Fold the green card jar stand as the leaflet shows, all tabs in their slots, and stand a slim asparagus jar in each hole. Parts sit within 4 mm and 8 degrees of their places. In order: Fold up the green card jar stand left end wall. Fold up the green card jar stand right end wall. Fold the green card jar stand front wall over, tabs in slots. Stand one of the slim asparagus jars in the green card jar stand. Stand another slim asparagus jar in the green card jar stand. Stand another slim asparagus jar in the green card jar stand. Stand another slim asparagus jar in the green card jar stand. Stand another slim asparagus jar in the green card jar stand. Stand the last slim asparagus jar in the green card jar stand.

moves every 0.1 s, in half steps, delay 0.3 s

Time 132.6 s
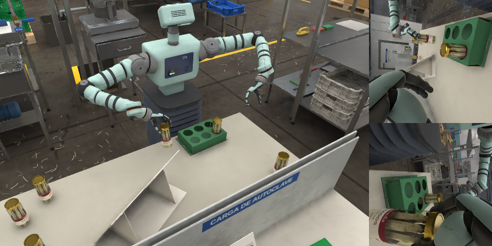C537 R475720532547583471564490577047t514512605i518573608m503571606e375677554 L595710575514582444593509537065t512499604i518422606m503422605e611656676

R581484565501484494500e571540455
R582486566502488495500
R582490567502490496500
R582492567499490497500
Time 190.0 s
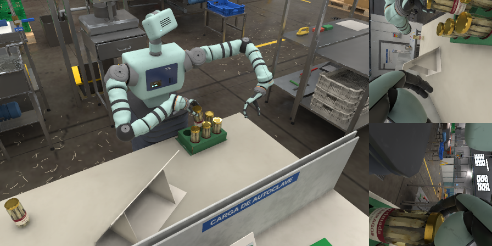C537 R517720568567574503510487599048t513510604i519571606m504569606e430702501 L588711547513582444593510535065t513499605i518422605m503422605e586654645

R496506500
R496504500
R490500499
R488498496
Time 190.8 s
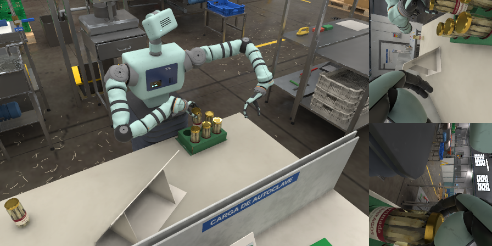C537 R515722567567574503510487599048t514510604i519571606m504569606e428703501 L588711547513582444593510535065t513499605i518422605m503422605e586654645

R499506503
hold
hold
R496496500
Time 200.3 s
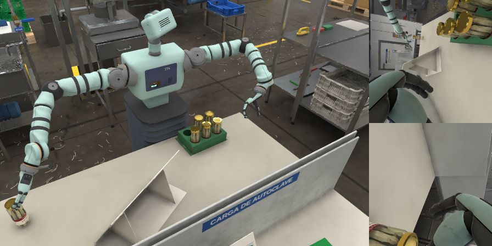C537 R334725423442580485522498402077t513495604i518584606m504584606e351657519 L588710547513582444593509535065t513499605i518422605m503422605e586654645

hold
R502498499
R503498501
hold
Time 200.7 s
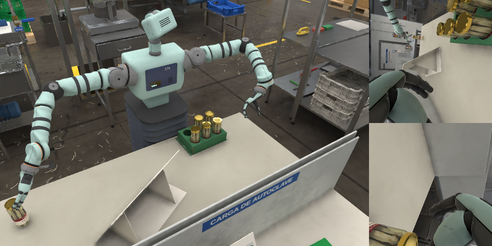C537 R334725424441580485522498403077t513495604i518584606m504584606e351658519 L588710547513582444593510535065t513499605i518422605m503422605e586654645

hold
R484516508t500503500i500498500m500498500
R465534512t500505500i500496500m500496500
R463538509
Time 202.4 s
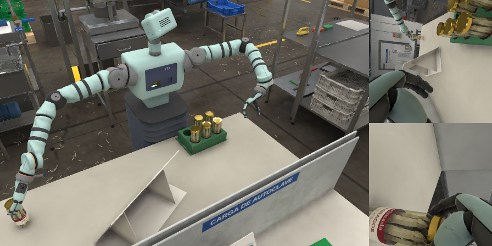C537 R324739424441580485522498403052t513506605i518572606m504570606e352669517 L588710547513582444593510535065t513499605i518422605m503422605e586654645

Rt500504500i500499500m500499500
Rt500515499i500492499m500495500
Rt501526496i500486498m500492499
R498494504t501527495i500482497m500490498
Rt502528494i499481496m500489498
Ri499480496m500488498
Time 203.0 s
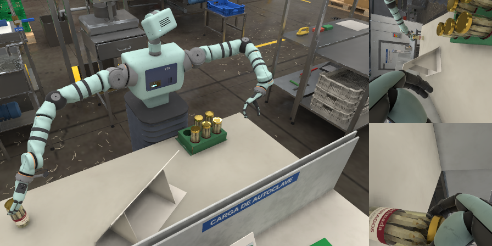C537 R324739424441580485522498403050t513507605i518570606m504570605e352669517 L588710547513582444593510535065t513499605i518422605m503422605e586654645

Rt502528494
hold
R506476506499498498500
R513446513499494498500
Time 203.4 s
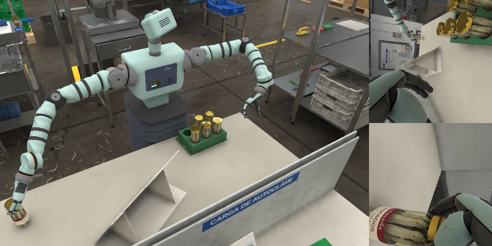C537 R324739424442580485522498403047t513509604i518569605m503568605e352669517 L588710547513582444593510535065t513499605i518422605m503422605e586654645

R523422521497486499500
R536410531497478499500
R545406538499474498500
R550408542499470498500
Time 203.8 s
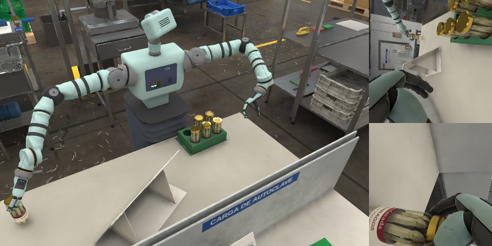C537 R325732425443580482526497403047t514508605i518568605m503568605e351663518 L587710546513582444593509535065t513499605i518422605m503422605e586654645

R552412545498468497500
R550412546500468496500t499529494
R555420550500470496500
R565436554498468497500e530428540
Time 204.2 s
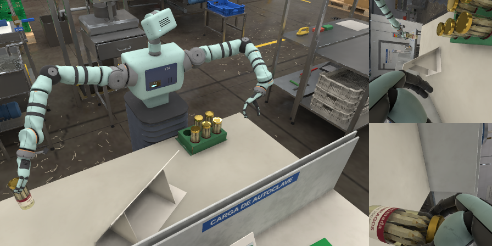C537 R335712432448580469546495411047t514508605i518568605m503568605e351641526 L588710547513582444593510535065t513499605i518422605m503422605e586654645

R570452558498468497500e522444543
R574470562499468498500e511462547
R578484564499468498500e502474548
R582494566498468497500e500482545
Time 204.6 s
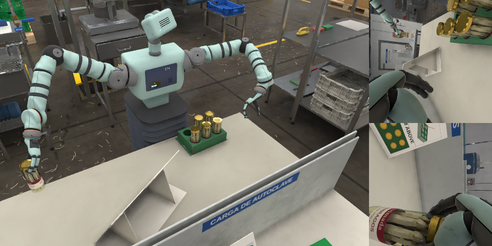C537 R347697442458580457565493425047t513508605i518568605m503568605e356622535 L588710547513582444593510535065t513499605i518422605m503422605e586654645

R584496565500468496500e500486540
R587498563500466496500e501488535
R589498555498466497500e503490524
R592496541498468497500
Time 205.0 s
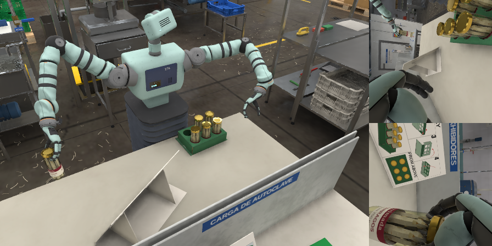C537 R365695456471579447581492442047t513508605i518568605m503568605e356616547 L588710547513582444593510535065t513499605i518422605m503422605e586654645

R597496526498468497500
R601498510499466498500
R603496501499466498500
R603496499500468496500
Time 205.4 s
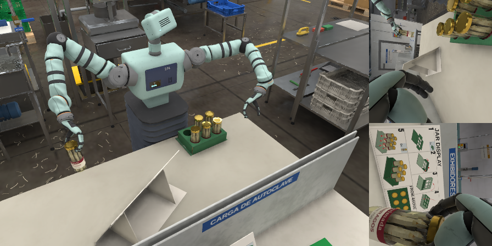C537 R385695466485579440593490464047t513508605i518568605m503568605e356615553 L588710547513582444593510535065t513499605i518422605m503422605e587654644

R603496501498468497500
R601494510498468497500
R598494521497466495500
R599494530497466495500
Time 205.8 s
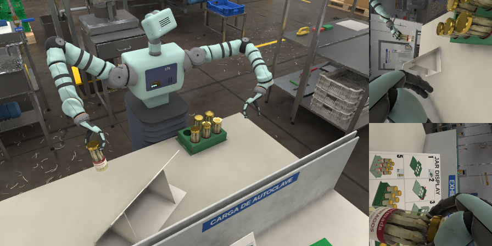C537 R408695466501579438599489487047t513508605i518568605m503568605e356617546 L588710547513582444593510535065t513499605i518422605m503422605e587654644

R598494535498468497500
R596494536498468497500
R574494531498474497500
R534494516
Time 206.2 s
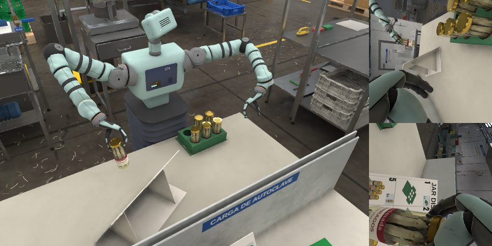C537 R430695471518577439598487512047t513508605i518568605m503568605e357621536 L588710547513582444593510535065t513499605i518422605m503422605e586654645

hold
hold
hold
R499496503
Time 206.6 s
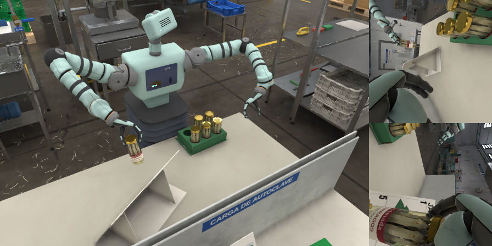C537 R443695476527577442596486526047t513508605i518568605m503568605e359623529 L588711547513582444593510535065t513499605i518422605m503422605e586654645

Re492514498
Re485522498
hold
Re490516499
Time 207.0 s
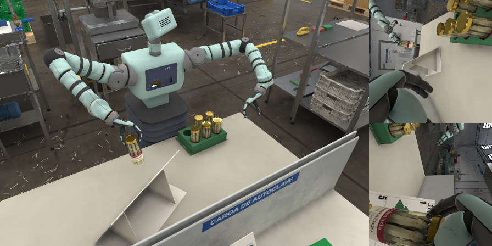C537 R443695476527577442596486526047t513508605i518568605m503568605e359624529 L588710547513582444593510535065t513499605i518422605m503422605e586654645

hold
Re492516498
hold
Re490516499
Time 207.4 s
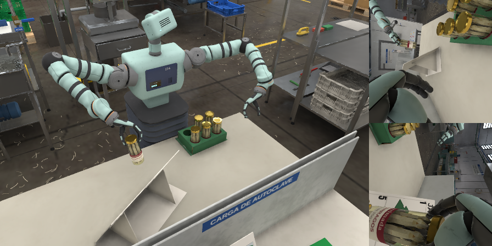C537 R443695476527576442595486526047t513508605i518568605m503568605e356628529 L588711547513582444593510535065t513499605i518422605m503422605e586654645

hold
Re490518499
R513496509500494500500
R550496523499482498500
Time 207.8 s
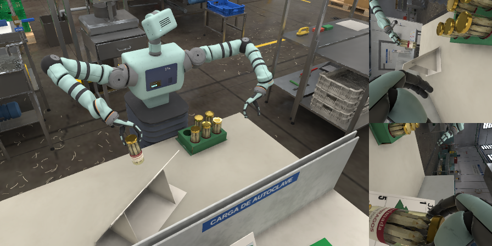C537 R443695476527576442595486526047t513508605i518568605m503568605e354631529 L588711547513582444593510535065t513499605i518422605m503422605e586654645

R571496531499474498500e488620444
R579494528498474497500e498654433
R593494531496472498500e535630421 Le501500497
R594496540496470498500e557594426
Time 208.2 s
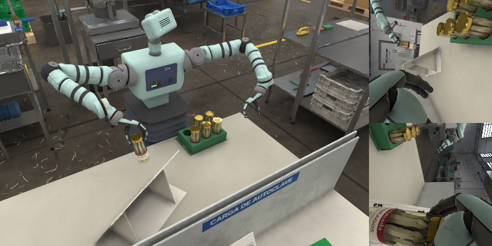C537 R450696480533577445593485535047t512508605i518568605m503568605e353638525 L588710547513582444593510535065t513499605i518422605m503422605e586654645

R592494548496468498500e567572434
R582492559496466498500e569550445
R572494568498466497500e564538455
R561496578498468497500t502529494i499482497m501489497
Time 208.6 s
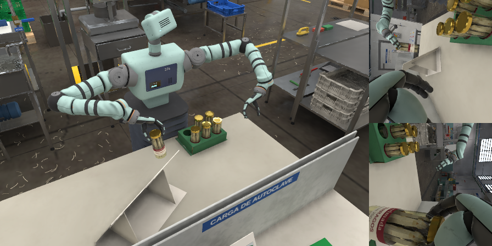C537 R470696487545575452583485554047t512508605i518568605m503568605e359666509 L588711547513582444593510535065t513499605i518422605m503422605e586654644

R556496585498468497500
R553496587498468497500
R553496587498468497500
R554496586498468497500
